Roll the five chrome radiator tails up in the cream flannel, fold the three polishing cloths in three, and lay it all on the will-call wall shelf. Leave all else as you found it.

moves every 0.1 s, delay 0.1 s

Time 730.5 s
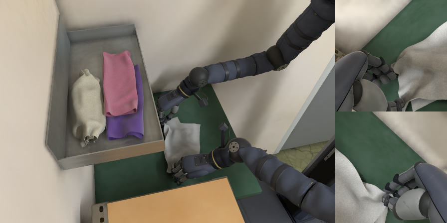C550 R497698405487599496406486470000t521549621i525560627m505548623r488548622l472550609e602649439 L516700347478597499597522504036t516477624i521426625m504425625r488425622l472424609e598631288

L514502502t500510500
L514503502500500500500t500511500
L514503503e505502496
L514503505500500500500t500510501e504502498
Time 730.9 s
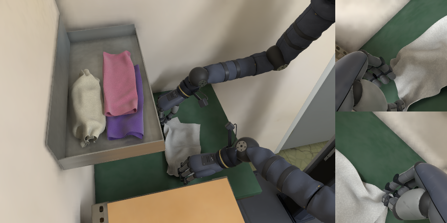C550 R498698405487599496406486470000t521549621i525560627m505548623r488548622l472550609e602649439 L521700348477597499597523504038t516479624i521426625m504425625r488425622l472424609e600633287

L513503506t500510501
L513503507
L513503508
L513503508
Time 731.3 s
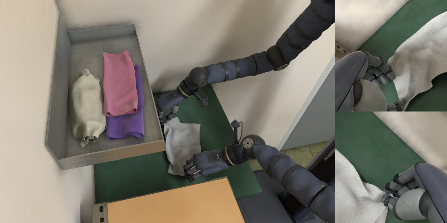C550 R497698405487599496406486470000t521549621i525560627m505548623r488548622l472550609e602649439 L526700351477597499597523504039t514480624i521426625m504425625r488425622l472424609e601634286

L513503508t501510501
L512503508
L511503507t502510501
L510504507
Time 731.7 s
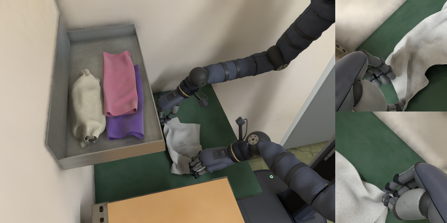C550 R498698405487599496406486470000t521549621i525560627m505548623r488548622l472550609e602649439 L530700353477597499597523504040t513481624i521426625m504425625r488425622l472424609e603635287

L509504506t503510501
L509504505t504510502
L507504504
L505504503
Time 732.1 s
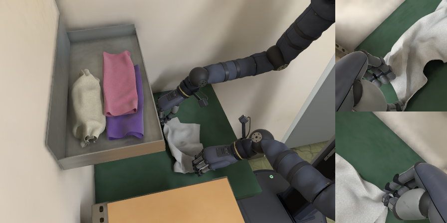C550 R498698405487599496406486470000t521549621i525560627m505548623r488548622l472550609e602649439 L533700355477597499597523504039t513479624i521426625m504425625r488425622l472424609e604636288

Lt505512501
hold
Lt506513501
L503503502
L503501502t507514500e498498499
L502498502t506512500m500501500
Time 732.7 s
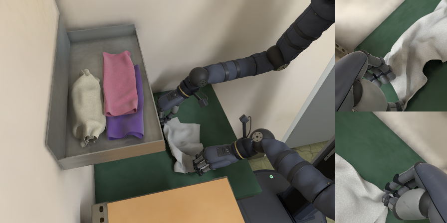C550 R498698405487599496406486470000t521549621i525560627m505548623r488548622l472550609e602649439 L533700355477597499597523504040t515480625i521426625m504425625r488425622l472424609e605637288

L500493501
L498488500500501499500t499499500i500501500r500501500l501501500
L493488500500501498500t496495499
L487490500500501498500t496494499m500501500
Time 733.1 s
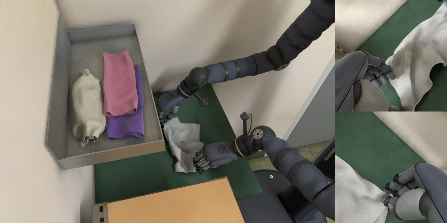C550 R498698405487599496406486470000t521549621i525560627m505548623r488548622l472550609e602649439 L532696356479598499598521503046t517487625i521427625m504426625r488426622l473424609e602635286

L482492501501501497500t498493499
L481493502501501496500t499494500i500501500r500501500l500501500
L481493502500500496500
L481494501500500496500t500496500i500503500m500502500
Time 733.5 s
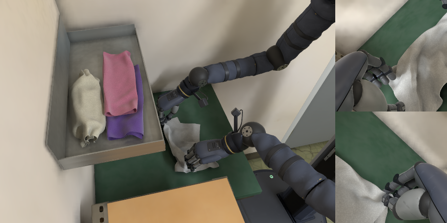C550 R497698405487599496406486470000t521549621i525560627m505548623r488548622l472550609e602649439 L525693356484599500599516502039t515481624i521427625m504427625r488427622l473425609e599632288

L481497501500501496500t500498500i501500500m500501500e486490508
L481501501500501497500t500495500i500502500m500501500e487490509
L481503501500501497500t499500500i500499500m500499500
L481504500500501496500t499500500i499500500m501500500
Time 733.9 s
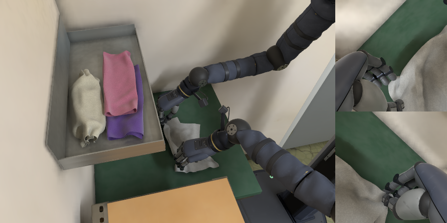C550 R497698405487599496406486470000t521549621i525560627m505548623r488548622l472550609e602649439 L517693357489599500599511501033t515477624i521429625m504428625r488427622l473425609e593628292

L483504501500500497500t500502500i500499500
L486503501500500498500
L489502500500501498500
L492501500m499500500
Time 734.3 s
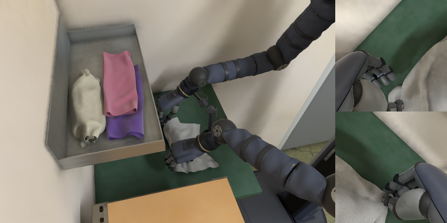C550 R497698405487599496406486470000t521549621i525560627m505548623r488548622l472550609e602649439 L510694357494600500600506501035t515478624i521428625m505428625r488427622l473425609e589625298

hold
L499500500
hold
hold
L501502499
